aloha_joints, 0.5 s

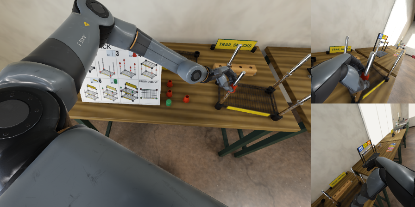R joints -9 41 47 132 -115 76 -114, 466 -344 411, 59 61 -53, 72 -70 0, 96, tips 17 -13 122, 29 106 123, 6 107 125, -18 107 121. L joints 81 47 -108 87 -60 -13 -142, 602 -76 174, 1 -80 -60, -99 6 -9, 20, tips 17 -28 124, 25 -64 124, 6 -66 125, -14 -43 56. Torso joints 755. Base. Camera 111 33 645, 47 25 -85, 47 -88 0
[1.409, 0.814, -1.878, 1.512, -1.049, -0.226, -2.476, 0.21, 0.017, -0.028, 0.124, 0.025, -0.064, 0.124, 0.006, -0.066, 0.125, -0.014, -0.043, 0.056, -0.161, 0.713, 0.819, 2.296, -2.005, 1.320, -1.991, 1.00, 0.017, -0.013, 0.122, 0.029, 0.106, 0.123, 0.006, 0.107, 0.125, -0.018, 0.107, 0.121, 0.755, 0.000, 0.000, 0.000]

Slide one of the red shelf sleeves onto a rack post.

[1.402, 0.806, -1.876, 1.498, -1.056, -0.221, -2.473, 0.23, 0.018, -0.027, 0.124, 0.025, -0.065, 0.124, 0.006, -0.067, 0.125, -0.013, -0.042, 0.057, -0.159, 0.714, 0.817, 2.294, -2.006, 1.319, -1.990, 1.00, 0.017, -0.013, 0.122, 0.029, 0.106, 0.124, 0.006, 0.107, 0.125, -0.018, 0.107, 0.121, 0.754, 0.000, 0.000, 0.000]
